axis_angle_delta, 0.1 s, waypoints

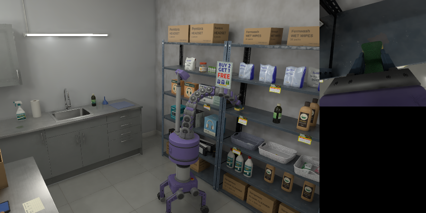R 653 -22 1230, 68 26 -68, 35 -94 0, 46. Base. Camera -876 -2172 2003, 25 92 -30, 96 -26 0

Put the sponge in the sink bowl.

position: -6.7 -5.4 3.0; rotation: -0.60 0.60 0.52 0.6; gripper: 4.5
base: 0.1 0.0 0.0
